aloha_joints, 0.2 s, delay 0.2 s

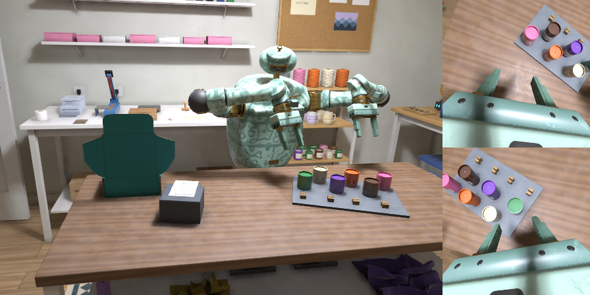R joints 122 49 -88 118 -128 98 30, 539 -177 155, 49 10 -87, 19 -98 -1, 66. L joints 114 47 -77 117 -136 108 25, 545 172 166, 51 -10 -86, -18 -98 1, 66. Torso joints 198. Base. Camera 1518 -905 528, -87 39 -31, 40 92 2
[1.994, 0.814, -1.346, 2.038, -2.375, 1.881, 0.436, 0.60, 2.135, 0.853, -1.544, 2.065, -2.239, 1.718, 0.525, 0.60, 0.198, 0.000, 0.000, 0.000]

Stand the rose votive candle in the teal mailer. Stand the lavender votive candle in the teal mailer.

[1.908, 0.593, -1.374, 1.642, -2.397, 1.688, 0.287, 0.60, 2.032, 0.608, -1.544, 1.730, -2.238, 1.569, 0.402, 0.60, 0.198, 0.000, 0.000, 0.000]
